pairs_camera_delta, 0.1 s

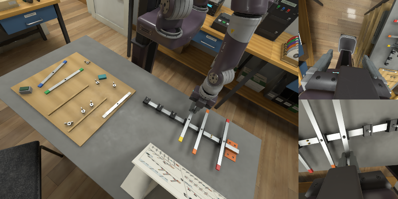R 208 45 659, -15 56 81, -87 -47 16, 13. L 456 -343 658, -16 56 81, -55 64 -54, 94. Base. Camera 593, 16 -56 -81

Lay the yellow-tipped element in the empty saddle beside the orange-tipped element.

R: position x=+0 y=+1 z=+1 rotation rx=-0.1 ry=+0.1 rz=-0.1 grip=-13 | base forward=+0 left=+0 turn_left=+0.0
